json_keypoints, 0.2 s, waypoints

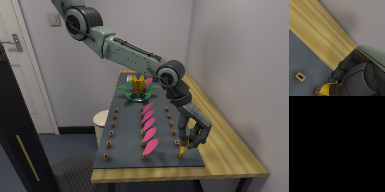R 348 -576 87, -29 -4 -96, 77 -60 -21, 0, tips 19 46 149, 31 63 151, 8 64 150, -13 49 80. Base. Camera -52 -815 509, 56 68 -47, 77 -64 0
{"arm": {"points": [382.0, -571.0, 202.3, 339.9, -569.8, 89.5, 355.3, -581.8, 85.4], "thumb": [19.5, 45.8, 149.1], "index": [31.5, 63.3, 150.7], "middle": [8.0, 64.0, 150.4], "ring": [-13.3, 48.5, 79.6]}, "base": [0.0, 0.0, 0.000]}

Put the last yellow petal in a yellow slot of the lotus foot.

{"arm": {"thumb": [20.0, 49.9, 147.1], "index": [30.0, 60.4, 149.2], "middle": [8.0, 62.6, 148.9], "ring": [-13.2, 48.3, 79.1]}}
